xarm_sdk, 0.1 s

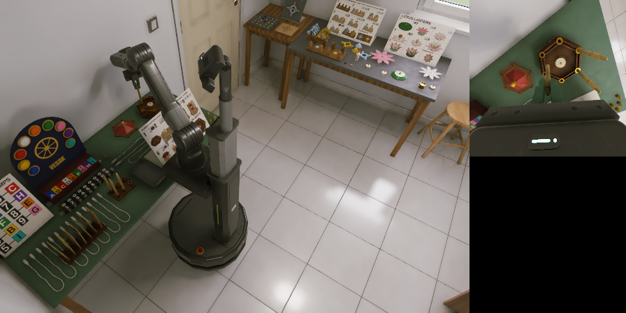R 655 -226 220, -1 1 -100, -47 -88 0, 10. Base. Camera -686 750 1469, 33 -53 -78, -84 -54 1
arm.set_servo_cartesian([655.1, -226.5, 220.1, -179.9, 0.4, -28.3])
arm.set_gripper_position(81)
base.move(0.0, 0.0, 0.0)

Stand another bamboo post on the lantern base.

arm.set_servo_cartesian([682.1, -276.4, 221.3, -180.1, 0.0, -27.3])
arm.set_gripper_position(3)
base.move(0.1, 0.0, 0.0)
